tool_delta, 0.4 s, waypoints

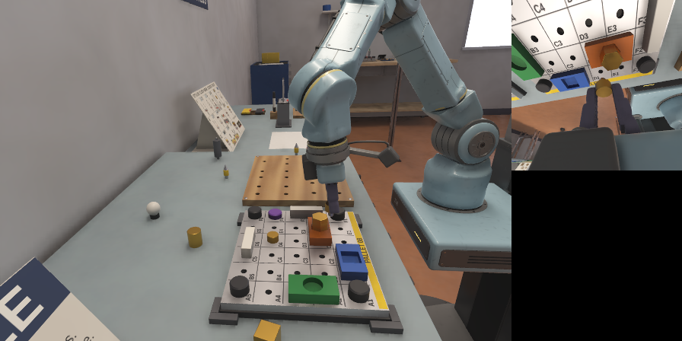R 124 268 477, 14 99 -1, 11 -1 99, 20. Base. Camera 359, -2 38 92, 100 5 0

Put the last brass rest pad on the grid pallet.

R522453533500501500490 B500500500
